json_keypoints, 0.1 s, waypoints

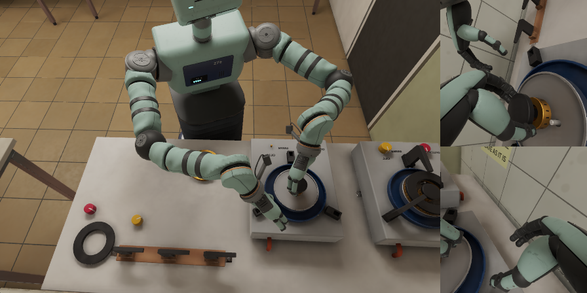R 688 41 967, -6 39 -92, 98 17 1, 58, tips 12 4 104, 18 74 105, 4 75 105. L 625 141 948, 21 18 -96, -64 77 0, 46, tips 14 -9 104, 17 -66 105, 4 -67 105. Base. Camera 851 -150 1673, -50 12 -85, 29 96 -4
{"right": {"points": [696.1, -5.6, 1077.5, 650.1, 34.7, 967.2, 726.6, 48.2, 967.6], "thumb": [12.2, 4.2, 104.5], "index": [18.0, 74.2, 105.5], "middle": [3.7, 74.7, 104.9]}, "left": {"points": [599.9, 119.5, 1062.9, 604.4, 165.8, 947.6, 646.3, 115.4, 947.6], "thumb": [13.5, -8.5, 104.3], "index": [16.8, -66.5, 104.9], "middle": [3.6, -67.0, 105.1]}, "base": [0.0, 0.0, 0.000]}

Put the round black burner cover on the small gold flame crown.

{"right": {"points": [696.1, -5.5, 1077.5, 649.9, 34.7, 967.2, 726.7, 48.2, 967.6], "thumb": [12.3, 4.3, 104.5], "index": [17.9, 74.4, 105.5], "middle": [3.7, 74.5, 104.9]}, "left": {"points": [600.2, 118.6, 1052.8, 608.9, 160.1, 937.7, 641.8, 121.1, 937.5], "thumb": [13.6, -25.6, 102.3], "index": [16.4, -54.5, 103.0], "middle": [3.2, -60.0, 103.5]}, "base": [-0.1, -0.1, 0.000]}
